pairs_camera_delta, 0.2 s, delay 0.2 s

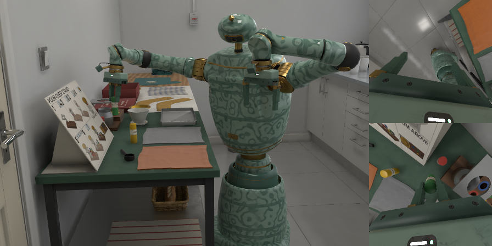R -318 -108 1721, -8 99 13, -79 -15 60, 27. L 262 -65 1313, 2 97 26, -69 -17 71, 110. Base. Camera 492, -2 -97 -25

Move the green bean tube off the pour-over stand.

R: position x=+59 y=+54 z=+30 rotation rx=+0.2 ry=+3.7 rz=+0.3 grip=-12 | L: position x=+0 y=+0 z=+0 rotation rx=-0.1 ry=+0.0 rz=+0.0 | base forward=+0 left=+0 turn_left=+0.0
